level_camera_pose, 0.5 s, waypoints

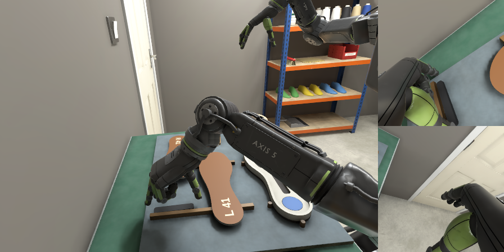R 264 101 923, 0 100 0, -96 0 28, 96, tips 15 -12 123, 21 106 124, 4 106 125, -13 107 122, -28 104 102. L -64 355 381, 0 100 0, 100 0 9, 69, tips 15 11 123, 15 -104 124, 6 -43 74, -10 -40 66, -22 -39 59. Base. Camera 394, -3 42 90, 100 8 0
R566525481500600500404500528096t500500500i500500500m500500500r500500500l500500500 L484589345500600500600500509069t500500500i500500500m500500500r500500500l500500500 B500500500

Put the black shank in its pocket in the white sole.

L484588343500600500600500508069i500501500
